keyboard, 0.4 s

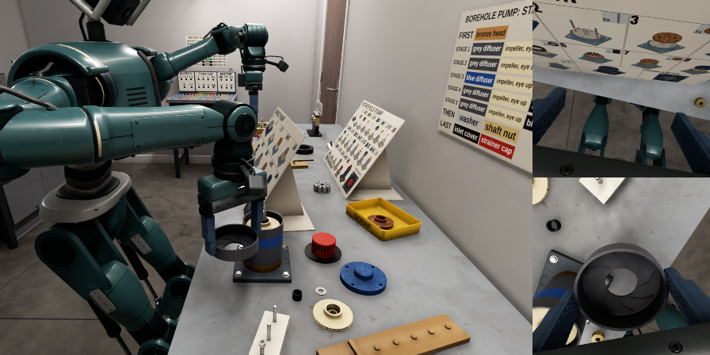R -53 313 496, -1 100 0, -77 -1 -64, 87. L -33 176 951, 0 100 0, 1 0 -100, 110. Base. Camera 457, 1 37 93, 100 -1 0

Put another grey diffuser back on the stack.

R> d29 r55 w62 e9 x4
